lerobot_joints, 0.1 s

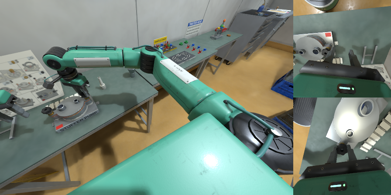R joints 90 3 -85 74 88 -94 114, 610 99 115, 0 0 -100, 67 74 0, 32. L joints 92 61 -81 107 -86 100 -140, 549 341 161, 0 0 -100, 11 99 0, 46. Torso joints 576. Base. Camera 123 -34 523, 56 -31 -77, -48 -88 0
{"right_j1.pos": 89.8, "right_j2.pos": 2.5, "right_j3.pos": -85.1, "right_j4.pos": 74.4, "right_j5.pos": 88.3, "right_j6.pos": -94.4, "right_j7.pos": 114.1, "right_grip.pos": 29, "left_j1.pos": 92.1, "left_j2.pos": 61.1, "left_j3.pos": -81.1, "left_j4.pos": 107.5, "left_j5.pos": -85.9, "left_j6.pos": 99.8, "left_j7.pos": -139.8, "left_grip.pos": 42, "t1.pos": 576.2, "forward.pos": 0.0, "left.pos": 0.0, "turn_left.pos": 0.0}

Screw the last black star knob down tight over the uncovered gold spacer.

{"right_j1.pos": 89.8, "right_j2.pos": 2.4, "right_j3.pos": -85.1, "right_j4.pos": 74.1, "right_j5.pos": 88.3, "right_j6.pos": -94.5, "right_j7.pos": 113.9, "right_grip.pos": 42, "left_j1.pos": 92.1, "left_j2.pos": 61.1, "left_j3.pos": -81.1, "left_j4.pos": 107.5, "left_j5.pos": -85.9, "left_j6.pos": 99.8, "left_j7.pos": -139.8, "left_grip.pos": 42, "t1.pos": 576.2, "forward.pos": -0.1, "left.pos": 0.0, "turn_left.pos": 0.0}
